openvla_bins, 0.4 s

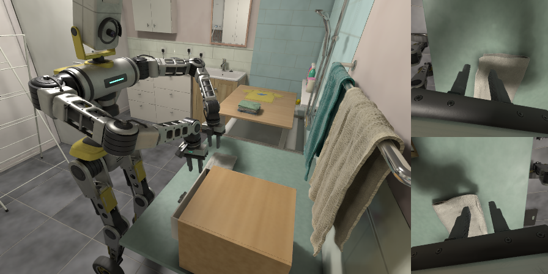R -43 138 910, 7 86 50, -94 -12 33, 35. L 45 42 1096, 6 88 47, 87 18 -45, 35. Base. Camera 1466, 4 -87 -50

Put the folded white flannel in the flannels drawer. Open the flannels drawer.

120 129 78 114 66 91 103 132 141 105 130 197 170 99 128 128 128
